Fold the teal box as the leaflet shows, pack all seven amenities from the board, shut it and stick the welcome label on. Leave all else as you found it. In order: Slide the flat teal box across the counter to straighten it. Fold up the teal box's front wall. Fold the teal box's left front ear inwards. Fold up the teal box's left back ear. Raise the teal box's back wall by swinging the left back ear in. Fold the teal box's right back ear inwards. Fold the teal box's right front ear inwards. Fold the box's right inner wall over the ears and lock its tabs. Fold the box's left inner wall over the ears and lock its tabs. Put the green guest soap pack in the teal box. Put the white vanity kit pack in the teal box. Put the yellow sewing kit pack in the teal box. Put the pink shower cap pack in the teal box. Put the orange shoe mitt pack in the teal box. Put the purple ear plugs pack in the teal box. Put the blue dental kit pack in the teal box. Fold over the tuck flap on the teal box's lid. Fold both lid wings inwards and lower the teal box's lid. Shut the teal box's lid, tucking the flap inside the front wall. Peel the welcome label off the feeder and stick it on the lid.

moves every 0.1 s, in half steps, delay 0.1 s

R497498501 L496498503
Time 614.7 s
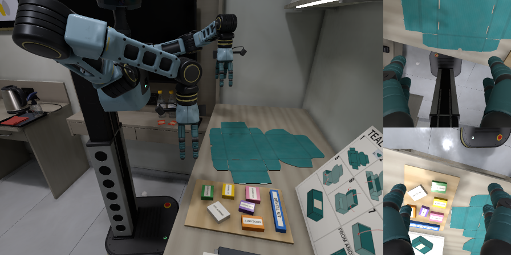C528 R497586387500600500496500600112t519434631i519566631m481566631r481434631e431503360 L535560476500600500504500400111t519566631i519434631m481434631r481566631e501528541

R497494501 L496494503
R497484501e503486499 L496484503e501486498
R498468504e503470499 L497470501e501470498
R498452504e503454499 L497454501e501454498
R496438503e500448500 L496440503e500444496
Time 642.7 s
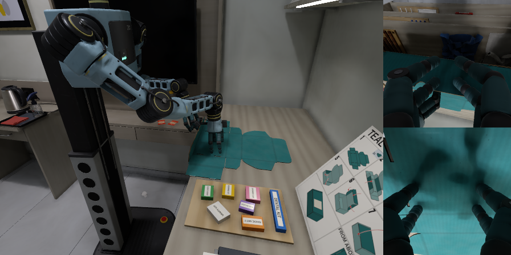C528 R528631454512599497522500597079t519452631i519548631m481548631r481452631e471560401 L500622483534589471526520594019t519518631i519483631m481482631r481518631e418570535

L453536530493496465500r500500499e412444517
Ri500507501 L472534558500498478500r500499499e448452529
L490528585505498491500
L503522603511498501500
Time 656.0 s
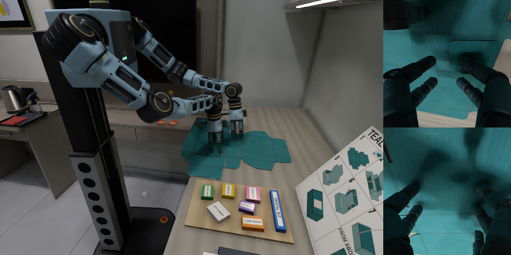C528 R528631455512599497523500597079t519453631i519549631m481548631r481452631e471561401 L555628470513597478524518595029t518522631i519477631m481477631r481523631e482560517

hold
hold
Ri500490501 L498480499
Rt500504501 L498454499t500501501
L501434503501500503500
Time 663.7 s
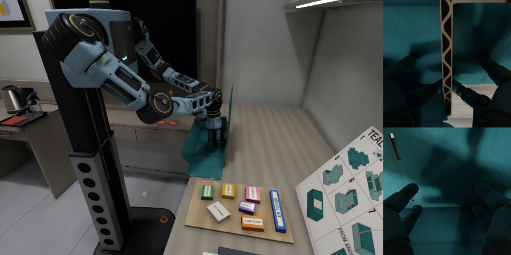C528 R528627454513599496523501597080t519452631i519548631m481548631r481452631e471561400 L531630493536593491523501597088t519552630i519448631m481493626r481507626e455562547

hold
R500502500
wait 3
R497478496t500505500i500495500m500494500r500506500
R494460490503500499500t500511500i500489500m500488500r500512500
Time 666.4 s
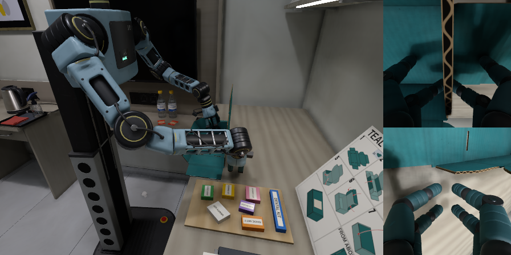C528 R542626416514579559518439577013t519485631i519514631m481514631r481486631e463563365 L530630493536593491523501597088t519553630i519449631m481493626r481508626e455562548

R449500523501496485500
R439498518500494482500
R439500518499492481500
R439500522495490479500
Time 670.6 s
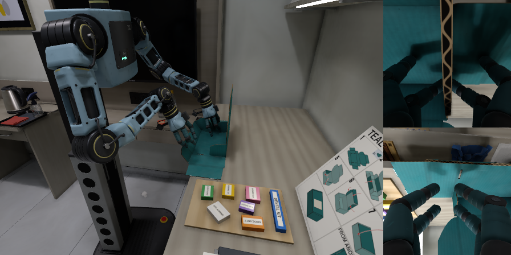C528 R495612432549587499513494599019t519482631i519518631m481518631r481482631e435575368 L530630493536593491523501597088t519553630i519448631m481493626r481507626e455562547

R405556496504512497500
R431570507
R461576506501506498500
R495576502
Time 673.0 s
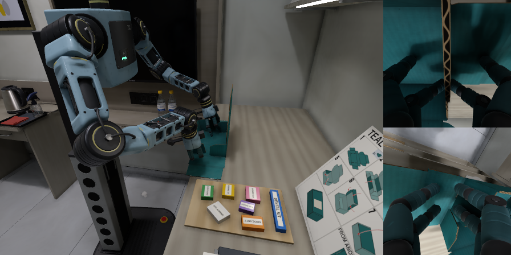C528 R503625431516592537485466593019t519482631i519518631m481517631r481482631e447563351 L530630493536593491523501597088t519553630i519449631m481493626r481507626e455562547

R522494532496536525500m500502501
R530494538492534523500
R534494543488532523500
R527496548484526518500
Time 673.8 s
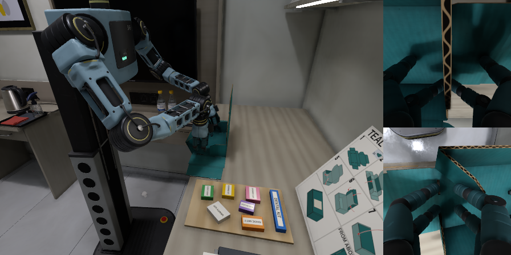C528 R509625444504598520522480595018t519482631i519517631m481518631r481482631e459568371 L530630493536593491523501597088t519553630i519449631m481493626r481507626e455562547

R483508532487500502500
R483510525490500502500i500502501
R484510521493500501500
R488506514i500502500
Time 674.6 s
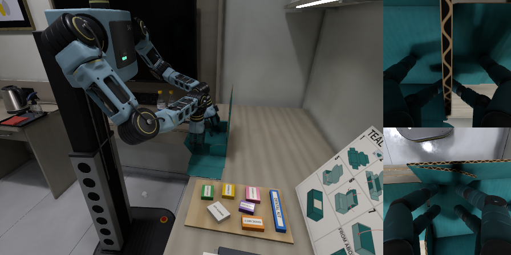C528 R505626450502599511523489597020t519482631i519518631m481518631r481482631e462568381 L530630493536593491523501597088t519553630i519448631m481493626r481507626e455562547

R513490496t500489500i500514500m500510500r500489500
R526476489498500499500t500477500i500529499m500522500r500477500
R532456487498500495500t500472500i500539497m500528501r500472500
R524440485496500491500i500533496m500522500
R506424480495502484500i500512499
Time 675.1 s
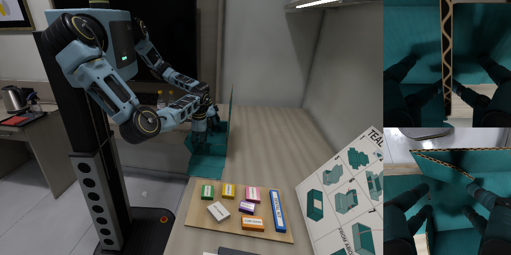C528 R509623449503599511523489597062t519462632i519541631m481535631r481464632e464567380 L530630493536593491523501597088t519552630i519448631m481493626r481507626e455562547

R488420471491502477500i500497501
R465434450491502475500i500492502
R445456428490502472500
R428482408488502471500
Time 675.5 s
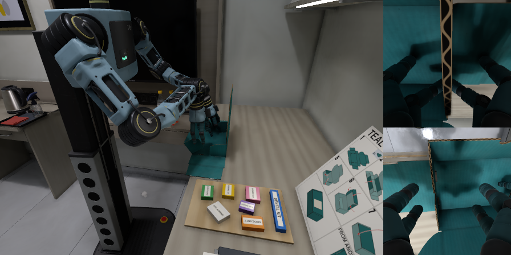C528 R508610444515599507522490597083t519452631i519551630m481548631r481453631e463566374 L530630493536593491523501597088t519552630i519448631m481493626r481507626e455562547

R419498397488502471500
R416518397488502471500
R420538402488502471500
R426562412488502471500i500499500
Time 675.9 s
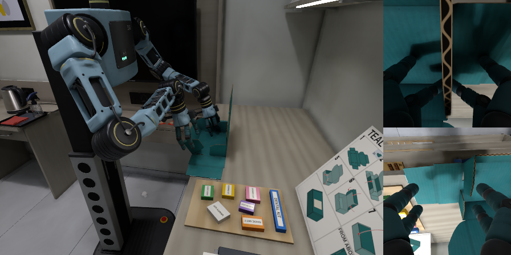C528 R496608428532595500522492597080t519452631i519549631m481548631r481453631e452565357 L530630493536593491523501597088t519553630i519448631m481493626r481507626e455562547

R432582419488502471500
R437594426490502472500
R442598434491502475500
R462596448492500480500
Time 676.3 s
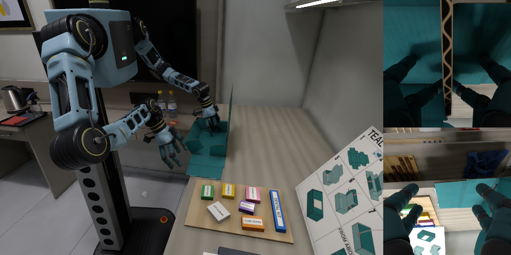C528 R484621413548588494522495597080t519452631i519548631m481548631r481453631e438561344 L530630493536593491523501597088t519553630i519448631m481493626r481507626e455562547

R480588465494500486500e480502499
R502574479
R517558489
R531536493
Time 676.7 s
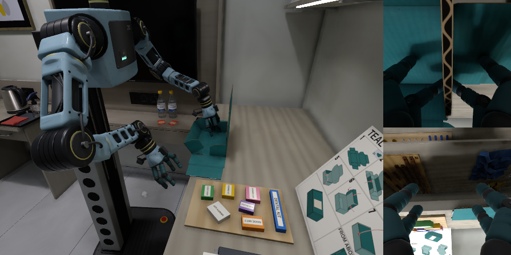C528 R480636406556582490522496598080t519452631i519548631m481548631r481453631e433561343 L530630493536593491523501597088t519553630i519449631m481493626r481507626e455562547

R535514493
R531494493502500501500
R523480494503498499500
R514468498505498498500
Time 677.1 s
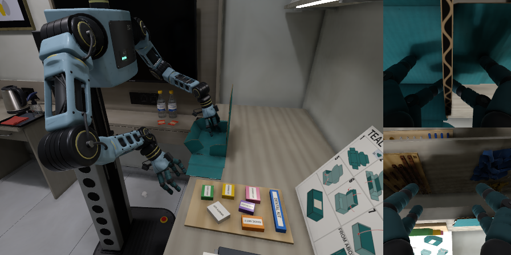C528 R485640404556582490522496597080t519452631i519548631m481548631r481453631e435561344 L530630493536593491523501597088t519553630i519449631m481493626r481507626e455562547

R510458503507498499500
R507448508508498497500
R509442514510498498500
R509440521511498497500
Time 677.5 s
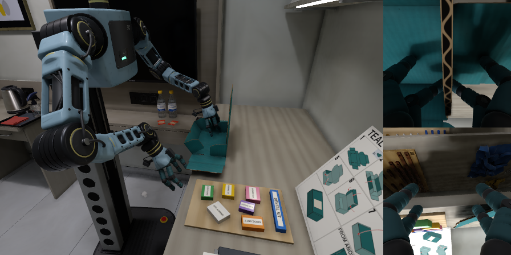C528 R486633405557582494521493598080t519452631i519548631m481548631r481453631e435558341 L530630493536593491523501597088t519553630i519449631m481493626r481507626e455562547

R513440527513496498500
R516442533513496498500
R519446537511494497500
R522450543511492497500
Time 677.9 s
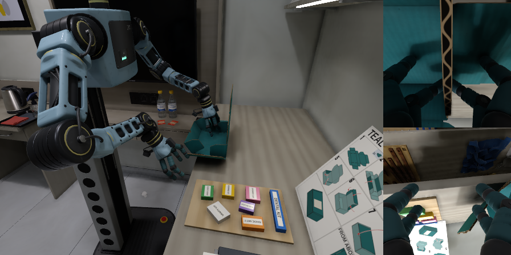C528 R488623409558581501518486597080t519452631i519548631m481548631r481453631e435556339 L530630493536593491523501597088t519553630i519449631m481493626r481507626e455562547

R525454547508488497500m500501500
R526458550505484498500
R529460552501480498500e539506516
R531466552497476501500m500502500
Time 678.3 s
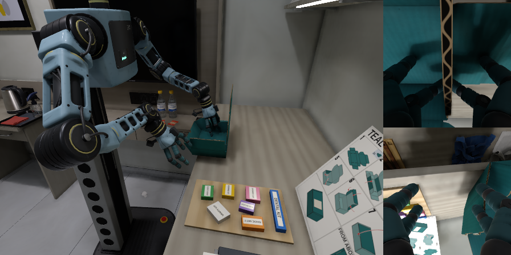C528 R492615416559580508512481598080t519452631i519548631m481547631r481453631e438556340 L530630493536593491523501597088t519553630i519449631m481493626r481507626e455562547

R537470551493472505500
R544474546489472508500
R546478538489476508500
R534486525492484507500m500502500
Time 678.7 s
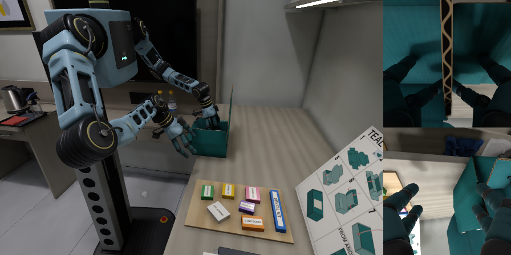C528 R498610424556582514497485599080t519452631i519548631m481547631r481453631e447557344 L530630493536593491523501597088t519553630i519449631m481493626r481507626e455562547

R519492515
hold
Rm500502500
hold
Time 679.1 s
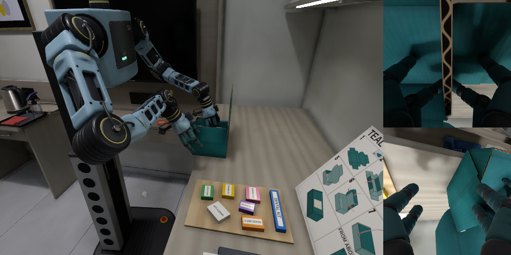C528 R502608428552584515491488599080t519452631i519548631m481548631r481453631e452557346 L530630493536593491523501597088t519553630i519448631m481493626r481507626e455562547

Rm500503500
hold
hold
Rm500502499
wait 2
R523498508497498505500
R544494512494496511500
R558492514494498515500
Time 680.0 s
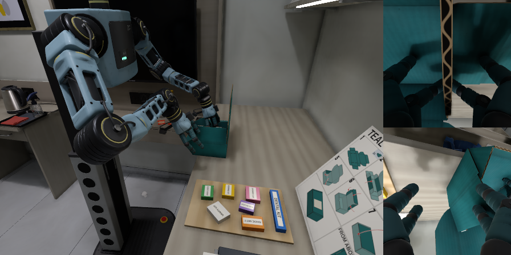C528 R504608428551585515490488599080t519452631i519548631m481548631r481453631e452557347 L530630493536593491523501597088t519553630i519449631m481493626r481507626e455562547

R552492516498500517500
R532498517508510520500
R510504516518520521500m500503500
R492510516525528522500
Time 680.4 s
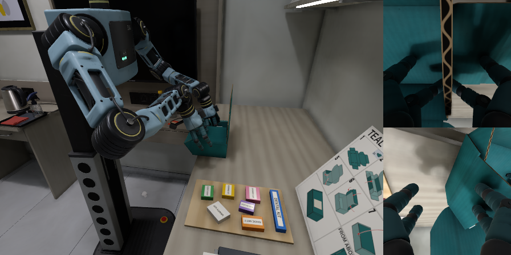C528 R511607430542590515493487599078t519452631i519546631m481548631r481453631e459557351 L530630493536593491523501597088t519553630i519449631m481493626r481507626e455562547

R487512516528530524500i500503500
R484512517528530524500i500506500
R482514518531532523500i500508500
R482514518529532522500i500510500m500499501
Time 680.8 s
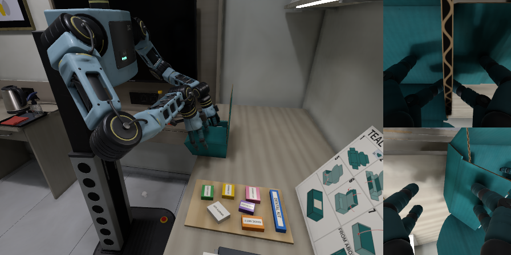C528 R509609432533592523513472595073t519452631i519542631m481550631r481453631e457559352 L530630493536593491523501597088t519553630i519449631m481493626r481507626e455562547

R482514518529532522500i500511500
R483514516528532524500i500511499m500498500
R483514516528532524500i500510499
R483514516529532522500
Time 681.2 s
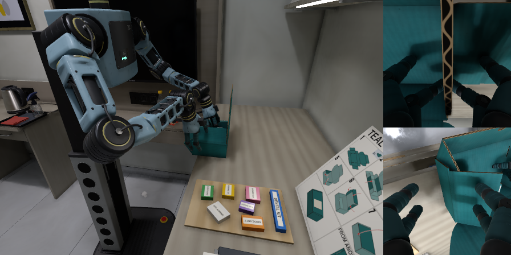C528 R506611435526591533535459584080t519452631i519548631m481549631r481453631e453561352 L530630493536593491523501597088t519553630i519449631m481493626r481507626e455562547

R483514516529532522500i500506499
R484516514529530522500i500503499
R484516514529530522500
R484516514527532521500i500500499
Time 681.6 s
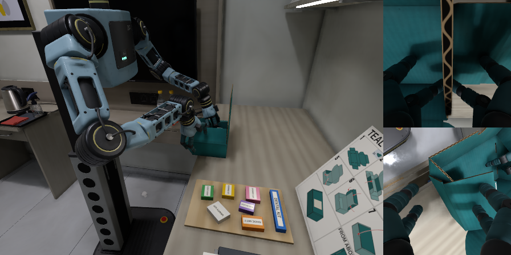C528 R503613438522587545555451568084t519452631i519553631m481548631r481453631e448563351 L530630493536593491523501597088t519553630i519449631m481493626r481507626e455562547

R483514516525534517500i500499500
R484512517522538509500i500498500
R485512519518540500500i500497501
R485512519515544497500i500496501
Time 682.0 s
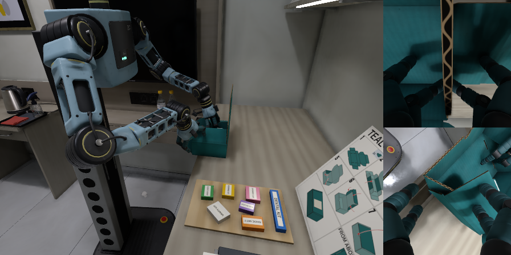C528 R500615440524581553571448547084t519452631i519553630m481548631r481453631e441565351 L530630493536593491523501597088t519553630i519449631m481493626r481507626e455562547

R485512519512546495500i500496501
R487510520510546494500i500495501
R497510519505544496500
R516508513495540502500i500495501
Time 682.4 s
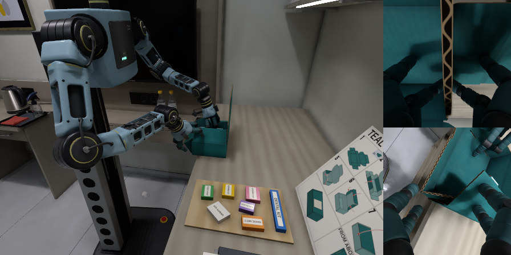C528 R498617443541576550579443523082t519452631i519551631m481548631r481453631e431570355 L530630493536593491523501597088t519553630i519449631m481493626r481507626e455562547

R535504507484536510500i500495501
R544500503473530517500i500496501
R545498501465524520500
R539498502459518522500
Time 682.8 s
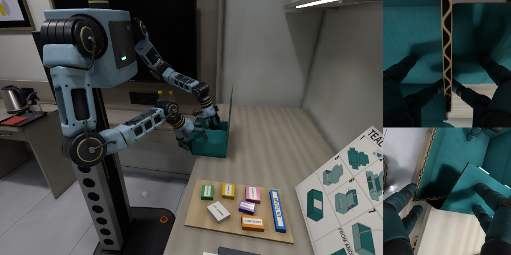C528 R503617444545582535585449511078t519451631i519546631m481548631r481453631e428575365 L530630493536593491523501597088t519553630i519449631m481493626r481507626e455562547

R537496503457514522500
R529496506455510522500t499501500
R522498505453508521500i500501500
R515500506452506518500i500502500
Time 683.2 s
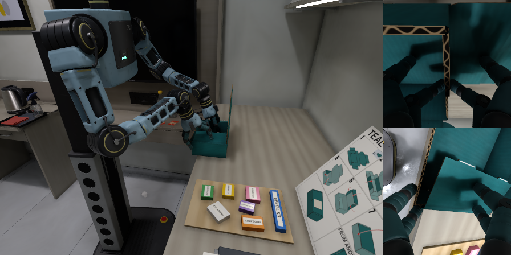C528 R508617444536593510592463514078t519451631i519545632m481548631r481453631e439577378 L530630493536593491523501597088t519553630i519448631m481493626r481507626e455562547

R510500507453506516500t500502500
R506500505451504515500i500503499
R503502506454504514500
R504500505465502511500t500502500i500503499
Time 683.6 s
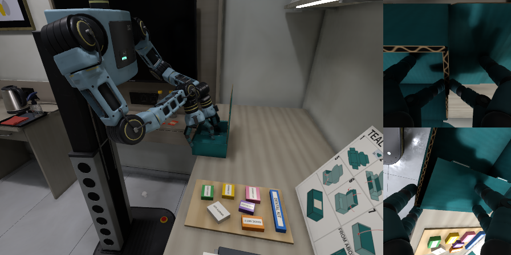C528 R509618445527595484595477519079t519451631i519547631m481548631r481453631e449575391 L530630493536593491523501597088t519552630i519448631m481493626r481507626e455562547

R504500502t500502500i500502500e525486525
hold
Rt500503500
hold
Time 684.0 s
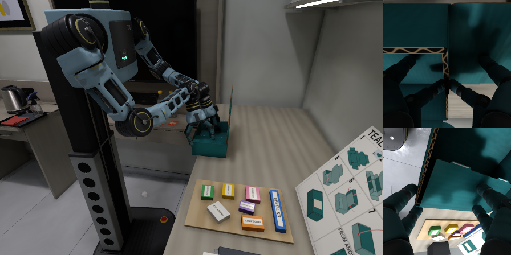C528 R509617445523593473596482521081t519451631i519549631m481548631r481453631e454572397 L530630493536593491523501597088t519552630i519448631m481493626r481507626e455562547

hold
hold
R496502495504478502500i500494500m500494500r500504499
R490502493507456504500t500501500
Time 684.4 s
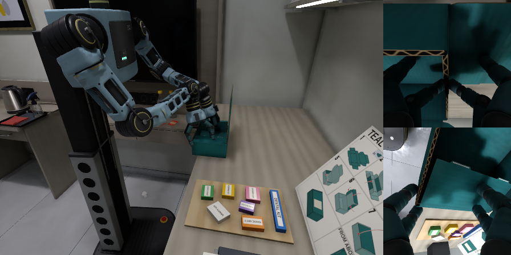C528 R509617445523593473596482521081t519452631i519549631m481548631r481453631e454572397 L530630493536593491523501597088t519552630i519448631m481493626r481507626e455562547

R485504490509438505500r500504500
R485504490509436505500i500494500m500495500r500506500
R491506491505440503500i500494500m500495500r500506500
R503506490500448500500i500494500m500495500
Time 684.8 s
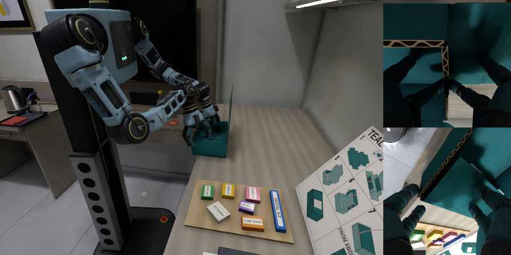C528 R507618444529595486584482550076t519453631i519545631m481542631r481458631e453573388 L530630493536593491523501597088t519552630i519448631m481493626r481507626e455562547

R521506491494460495500i500494500m500495500r500505500
R536506492489470490500i500494500m500495500r500505500
R544508494484472487500i500494500m500495500r500505500
R546510495481470485500i500494501m500495500r500505500
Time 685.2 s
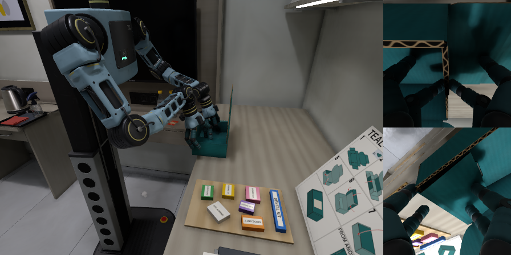C528 R511619442535593491569481570071t519453631i519540630m481536631r481464631e454572381 L530630493536593491523501597088t519552630i519448631m481493626r481507626e455562547

R545514496475464483500i500494501m500495500r500505500
R541518499472458481500m500495500r500505500
R538522500470452480500i500495500m500495500r500505500
R536524501469452482500i500500501m500495500r500505500
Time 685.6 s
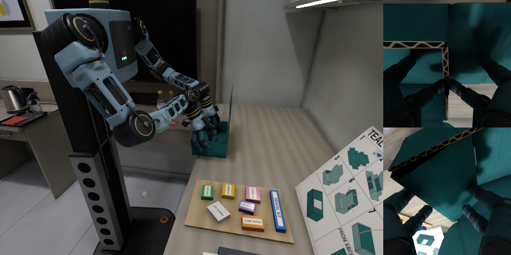C528 R518621442546588486551486585066t519453631i519535631m481531631r481469631e459570381 L530630493536593491523501597088t519552630i519448631m481493626r481507626e455562547

R535522498471456482500i500501500m500495500r500505500
R531518496473462482500m500495500r500505500
R525514495482474482500m500495500r500501500
R519510494489486483500m500495500r500501500
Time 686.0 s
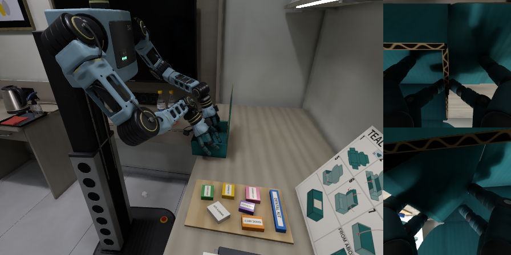C528 R524624441559579485527498596067t519453631i519537631m481525631r481472631e462568381 L530630493536593491523501597088t519552630i519448631m481493626r481507626e455562547

R515508492495496484500i500499500m500495500r500501500
R514506491497498485500i500499500m500495500r500501500
R509506491498500487500i500499500m500495500
R506504492500500491500i500499500m500495500
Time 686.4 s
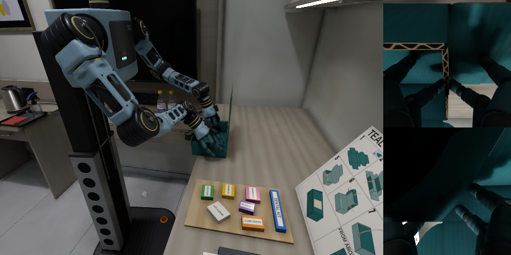C528 R527625440567573485523499597069t519453631i519538631m481520631r481472631e462568380 L530630493536593491523501597088t519552630i519448631m481493626r481507626e455562547

R503502490503500495500i500499500m500495500
R501500489506500497500i500499500m500495500
R499500488t500505501i500493500m500494498r500507499
R499500488508502497500t500508501i500490500m500491497r500510498
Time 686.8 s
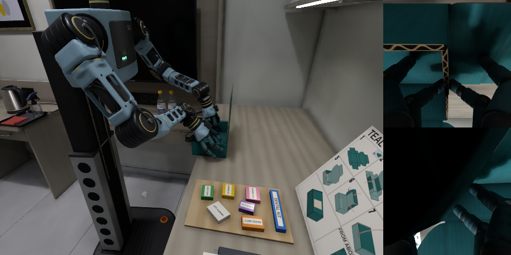C528 R527625439569571487522496597069t519453631i519539631m481517632r481472631e461568378 L530630493536593491523501597088t519552630i519448631m481493626r481507626e455562547

R499500488510502498500t500507500i500490499e499496479
R499500488513500498500m500491497
R499498488513500498500t500502500i500494499r500504499
R498498486513500498500t500502500i500494499m500490496r500504499
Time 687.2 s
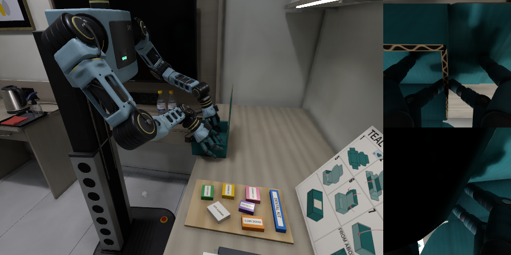C528 R527625438570570490523491597055t519461631i519532630m481516631r481480630e461568375 L530630493536593491523501597088t519552630i519448631m481493626r481507626e455562547

R498498486510500498500t500503500i500493499m500489495r500505498
R499500488510500498500t500503500i500493499m500487495r500505498
R500502491503500499500t500503500i500493499m500486494r500505498
R499502493497500501500t500503500i500493499m500485494r500505499
